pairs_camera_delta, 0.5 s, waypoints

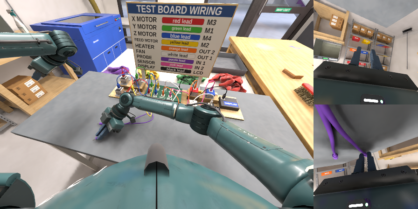R -253 137 479, -65 75 12, 57 59 -57, 10. L -483 -123 445, -83 37 42, -2 73 -68, 28. Base. Head 0 47. Camera 465, 0 -68 -73

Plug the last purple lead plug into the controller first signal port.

R: position x=+63 y=-27 z=-34 rotation rx=+0.0 ry=+0.0 rz=-0.1 grip=-10 | L: position x=+25 y=+18 z=+4 | base forward=+0 left=+0 turn_left=+0.0 | head pan=+0.1 tilt=+0.0
